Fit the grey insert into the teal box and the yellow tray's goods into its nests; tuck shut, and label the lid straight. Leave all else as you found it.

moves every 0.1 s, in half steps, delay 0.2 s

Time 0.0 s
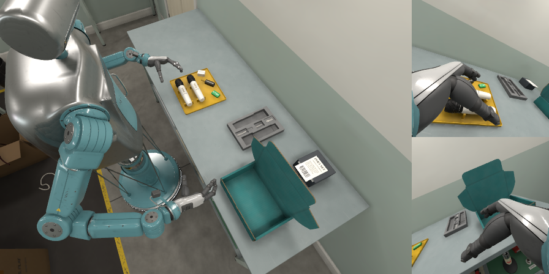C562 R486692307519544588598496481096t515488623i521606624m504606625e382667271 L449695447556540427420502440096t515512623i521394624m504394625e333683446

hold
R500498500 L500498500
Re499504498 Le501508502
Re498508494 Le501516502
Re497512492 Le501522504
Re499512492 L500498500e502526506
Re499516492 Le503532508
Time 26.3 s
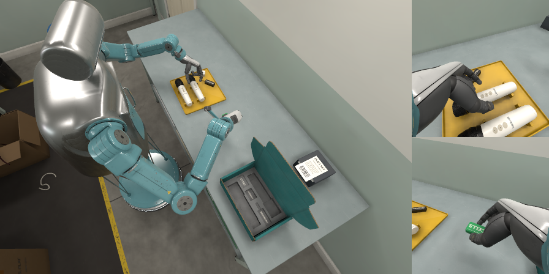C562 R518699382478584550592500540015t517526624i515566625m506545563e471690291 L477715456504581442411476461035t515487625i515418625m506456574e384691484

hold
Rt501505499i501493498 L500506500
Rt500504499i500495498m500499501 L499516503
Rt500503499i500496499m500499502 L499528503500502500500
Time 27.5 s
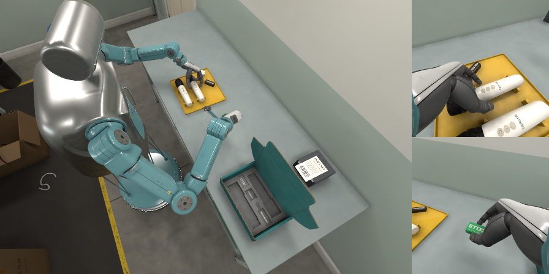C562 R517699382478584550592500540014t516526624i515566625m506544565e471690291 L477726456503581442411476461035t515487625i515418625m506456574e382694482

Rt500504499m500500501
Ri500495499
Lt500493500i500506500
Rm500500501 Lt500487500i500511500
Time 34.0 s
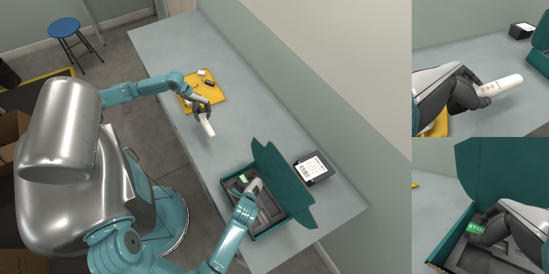C562 R534719315474583550589501546014t516526624i515566625m506544566e484695221 L489708388506581442413476457018t516475624i516430625m507455563e396689414

R500508500 Lt502481495i503519495
R501512502 Li503518495
R501514502498502501500 Lt502482495
R498514501
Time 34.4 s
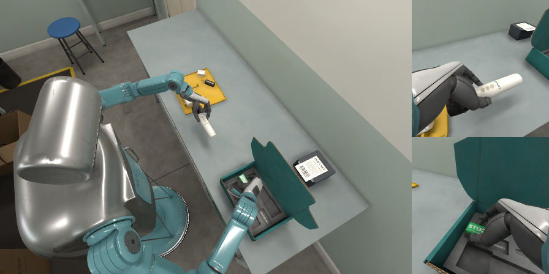C562 R534720315474583550589501546014t516526624i515566625m506544566e484695221 L489708388506581442413476457018t516476624i515430625m507455563e396689414

R498514501
R498514501
R500510500
R500506500
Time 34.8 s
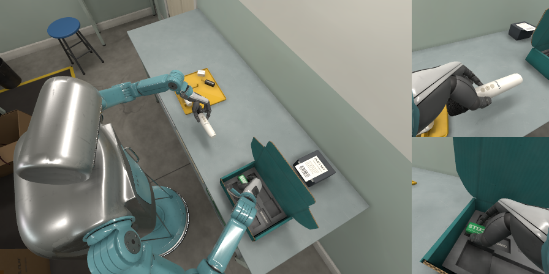C562 R534722315474583550589501545014t516526624i515566625m506544566e483696221 L489708388506581442413476457018t516476624i515430625m507455563e396689414

R500504500
R500502500
hold
hold
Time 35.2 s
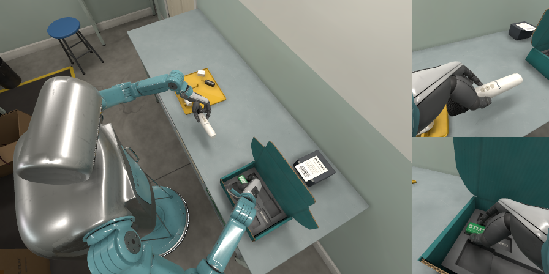C562 R534724315474583550589501545014t516526624i516566625m506544566e483696221 L489708388506581442413476457018t516476624i515430625m507455563e396689414

Rt500502500i500497500
Rt500501500i500500501
Rt500499500i500501500
Rt500499500i500502500
Rt500498500i500503500
Rt500497500i500504500
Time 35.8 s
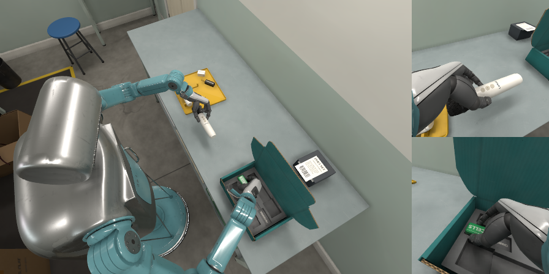C562 R534724315474583550589501545016t515524624i516566626m506545566e483696221 L489708388506581442413476457018t516476624i515430625m507455563e396689414

Rt500495500i500508500m500500502
Rt500497500i499509500m500499505 Lt501481495i503519494
Ri499508500m500500505
Ri499505499m500499505
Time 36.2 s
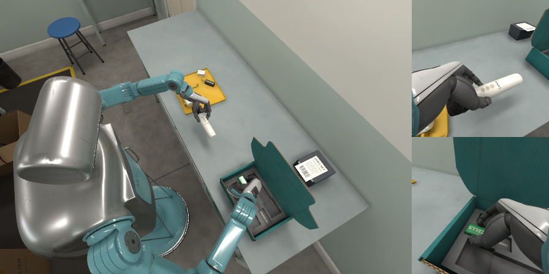C562 R534724315474583549589501545023t515520624i516572626m506544567e483696221 L489708388506581442413476457018t516476624i515430625m507455563e396689414

R500498500i500502500 L504496494499500503500t501480494i502521494
R500490500i500498500m500500502 L511490483498500505500t502478494i503522493
R500476500i500497500 L519480464495500510500
R500462500 L532470445493500515500i503522493
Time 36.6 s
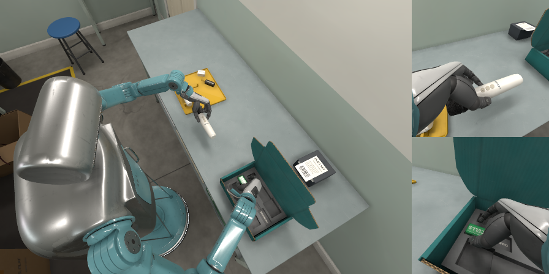C562 R534723315474583549589502545026t515520624i515578625m506543573e483696221 L489708387505581442413475457018t516476624i515430625m507455563e397689413

R500444500499500498500 L540464427489500518500
R501426497 L548460412488500521500
R503410490501498496500 L549460403488500521500
R507404478499496492500 L550464400491500518500
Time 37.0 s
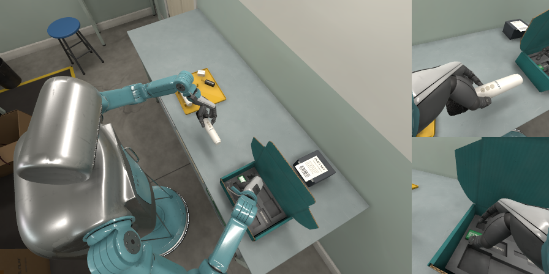C562 R534714315475583549589501545025t515519624i515575625m506544574e485695221 L496702374496577437417462459018t516476624i515430625m507455563e410688410

R511404464497492486500 L548470399493500515500
R515406451497490480500 L546476395493500511500
R516412437497488473500 L546480393t502479494i503521494e567466456
R518418430498488469500 L546484393e560454471
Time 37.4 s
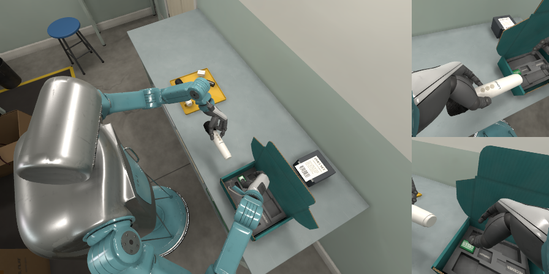C562 R536695310479586547588495548025t515519624i515575625m506544574e491688218 L505694353486572432423449462018t516476624i515430625m507455563e431684400

R520424423499488466500 L544488396501498497500e556460460
R523432420501488466500 L544494394504498492500e549478441
R523444420501488466500 L545498391506500485500e544486430
R521458427502490470500 L546504393506500481500e539480436
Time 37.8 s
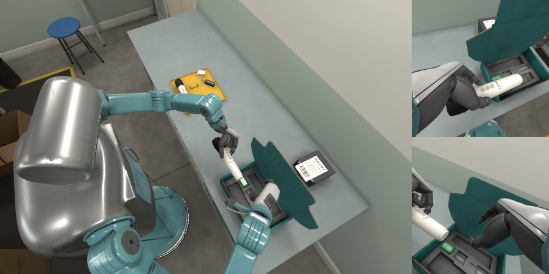C562 R540678294496589545580476555025t515519624i515575625m506544574e491677206 L515692331486572432423449462018t516476624i515430625m507455563e444676391

R516470442502492476500 L546512395507500478500e537466449
R513482457500496483500 L546520400510498475500e537454453
R508492474501498489500 L541534412511498477500t501480495e531458455
L535548429510500480500e522470459
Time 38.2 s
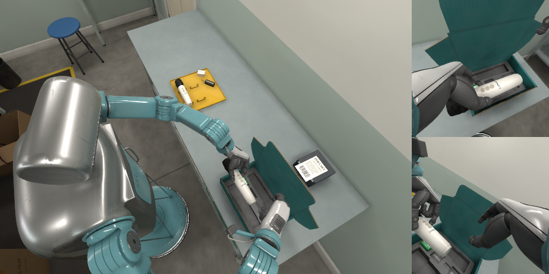C562 R544669281511588546569460560025t515519624i515575625m506544574e483670194 L524694308495577436417462460018t516476624i515430625m507455563e453671377

L526562453506500485500e512484468
L517570477503500490500e507492483
L511564494e501500491
L504550501t502481494i503519494e498508494
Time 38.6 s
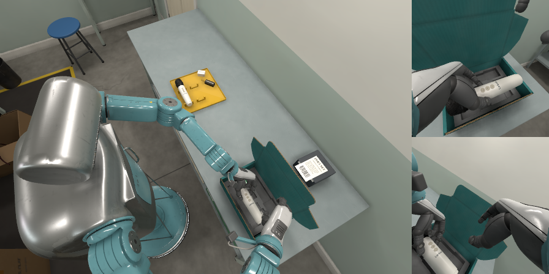C562 R545669278513588547568458560025t515519624i515575625m506544574e481671193 L531704295505581441413475457018t515476624i515430625m507455563e458665368

L503532501e497510497
L501518502t502481495
L501506502t502479494i503521493
L501502502t502476493i503524492
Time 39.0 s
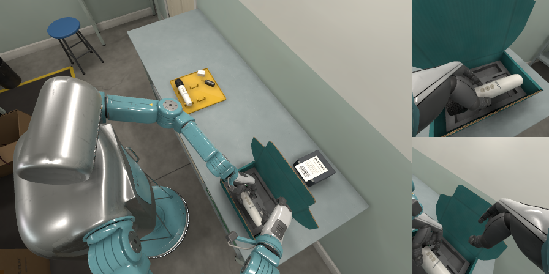C562 R545669278513588546568458560025t515519624i515575625m506544574e481671193 L532714295506581441413476457018t515476624i515430625m507455563e458665366

hold
Lt503475492
L500498500t503476493
hold
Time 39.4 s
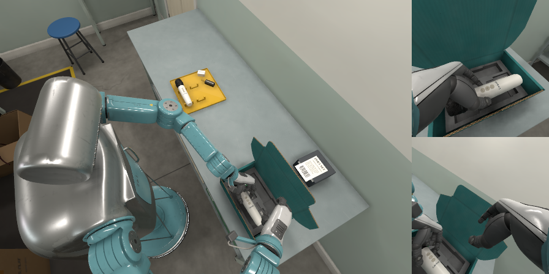C562 R545669278513588547568458560025t515519624i515575625m506544574e481671193 L533715295506581441413476457018t515476624i514431625m507455563e458666366

hold
Lt502477493i504522493
R498502501 L501498502
hold
hold
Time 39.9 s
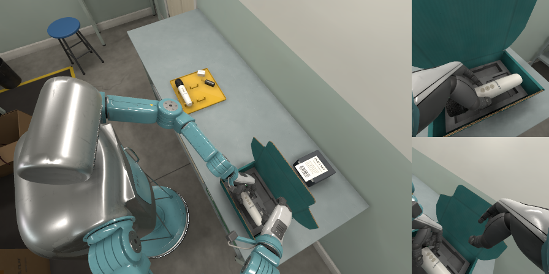C562 R545669278513588546568458560025t515519624i515575625m506544574e481671193 L533714295506581441413476457018t516476624i515431625m507455563e458666366

hold
L498502501
L498504501
L497510499
L497514499
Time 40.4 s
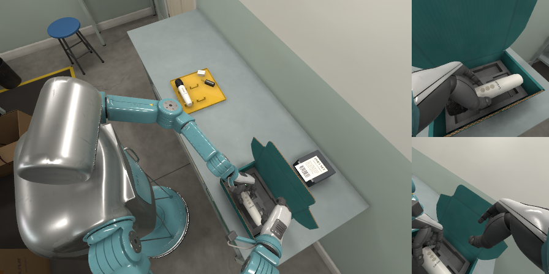C562 R545669278513588546568458560025t515519624i515575625m506544574e481671193 L533714295506581441413476457018t516476624i516430625m507455563e458666367

L497518499503500501500
L498520501
L498520501
L500518500500502500500
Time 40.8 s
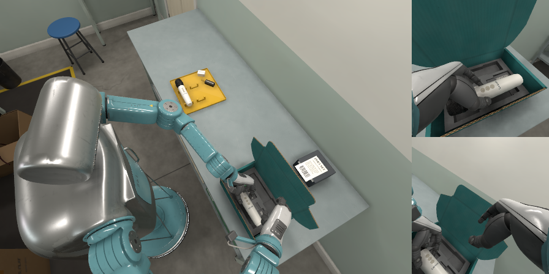C562 R545669278513588546568458560025t515519624i515575625m506544574e481671193 L532717295506581442413476457018t516476624i516430625m507455563e457667366

L500514500
L499512498
L499508498
L500504500
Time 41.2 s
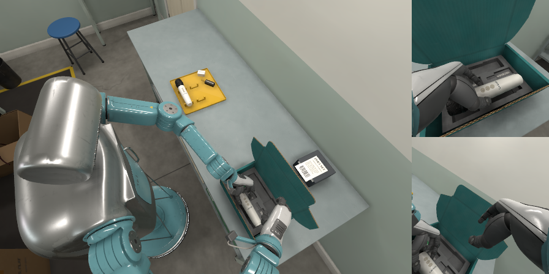C562 R545669278513588546568458560025t515519624i515575625m506544574e481671193 L532721295505581442413476458018t516476624i516430625m507455563e457669365

hold
hold
L500500500
hold
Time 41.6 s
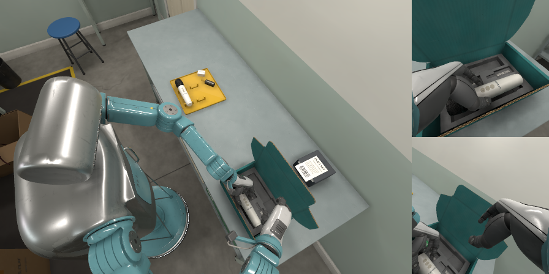C562 R545669278513588546568458560025t515519624i515575625m506544574e481671193 L532722295505581442413476458018t516476624i516430625m507455563e456670365

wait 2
Rt500496500i500503500 Lt501483495i502517495
Rt500493500i500506500 Lt501494499i501506499
Lt500501500i500499500
Lt500501500i500499500
Lt500502500i500499500
Lt500503500i500498500m500500502
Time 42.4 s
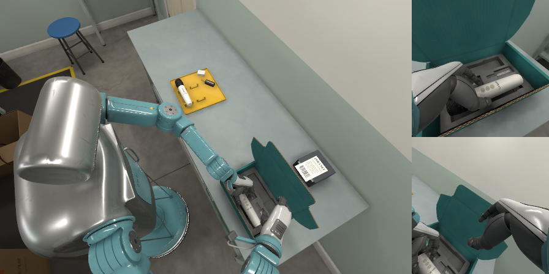C562 R545669278513588546568458560033t515514624i515580625m506544574e481671193 L532722295505581442413476458020t516477624i515429625m507455563e456670365

Lm500501506
L500494500m500502507
L501484502m500501507
L501466502m500500505
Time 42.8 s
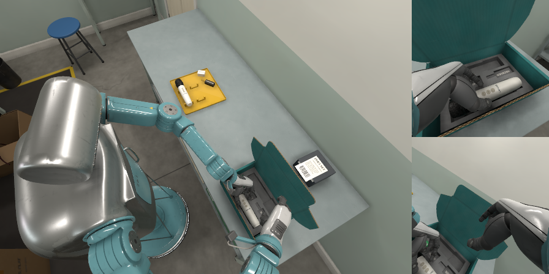C562 R545669278513588546568458560034t515513624i515581625m506544574e481671193 L532722295505581442413476458023t515479624i515427625m507456565e456670365

L501452502m500500504e510472509
L499434504i500499500m500500502e512462515
L496422512500498500500
L490424531502496499500e504460543
